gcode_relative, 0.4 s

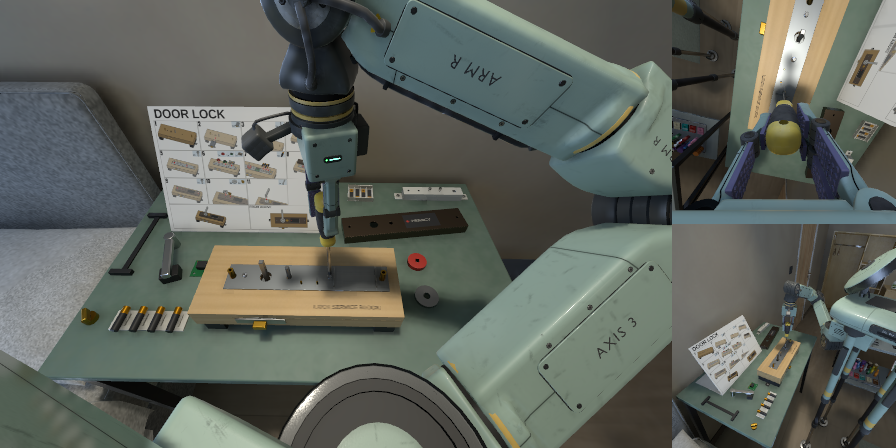R 470 140 263, 0 -1 -100, 81 59 0, 31. Base. Head 22 48. Camera 229 29 537, 62 25 -74, 37 -93 0

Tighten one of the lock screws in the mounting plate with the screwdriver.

G91 G1 X0.9 Y-1.5 Z0.4 A0.1 B0.6 C49.0 S1.0
